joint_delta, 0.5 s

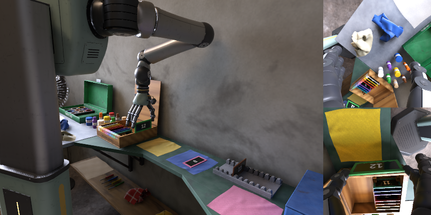R joints 86 41 -113 129 -71 -19 21, 356 -178 140, 1 0 -100, -90 44 -1, 103, tips 0 -63 145, 23 79 145, 0 58 147, -23 78 145. L joints 137 75 -134 132 -84 9 -22, 368 373 302, -1 0 -100, 97 25 -1, 126, tips 0 76 145, 23 -74 147, 0 -74 147, -23 -74 147. Torso joints 880. Base. Camera -543 -585 454, 92 32 -24, 33 -94 2

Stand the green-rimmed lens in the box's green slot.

R503327493417519528592485t500509502i500500500m500485501r500500500 L499500499500502499500500 T501 B500500500
